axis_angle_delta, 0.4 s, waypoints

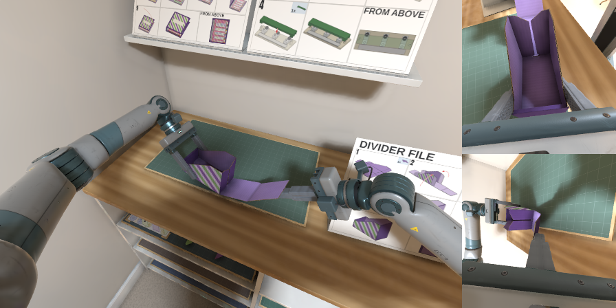R 533 -63 139, 33 74 -59, -24 -54 -81, 0. L 658 218 61, -27 -62 -74, -92 40 0, 88. Base. Head 10 43. Camera 137 14 649, 71 13 -69, 18 -98 0

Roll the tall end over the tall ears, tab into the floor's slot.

right position: 7.0 6.6 3.3; rotation: -0.50 0.19 0.84 7.4
left position: 1.1 -1.4 -1.2; rotation: 0.02 -0.06 1.00 5.8; gripper: 8.4
base: 0.0 0.0 0.0
